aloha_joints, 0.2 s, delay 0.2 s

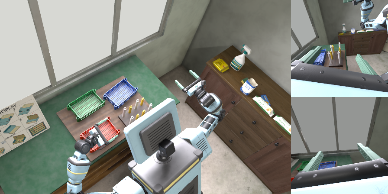R joints 56 76 36 137 -113 83 29, 395 -423 1333, 100 -5 -7, -4 -98 17, 110. L joints 71 44 -30 117 118 -55 121, 456 86 1112, 4 -99 -13, -94 0 -33, 110. Torso joints 408. Base. Camera -17 516 2545, 31 -44 -84, -64 -75 16
[1.235, 0.772, -0.525, 2.042, 2.056, -0.953, 2.121, 1.00, 0.976, 1.329, 0.631, 2.394, -1.974, 1.452, 0.509, 1.00, 0.408, 0.000, 0.000, 0.000]

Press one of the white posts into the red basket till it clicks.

[1.291, 0.755, -0.579, 1.982, 1.982, -0.977, 1.820, 1.00, 0.977, 1.330, 0.631, 2.393, -1.973, 1.451, 0.510, 1.00, 0.408, 0.000, 0.000, 0.000]
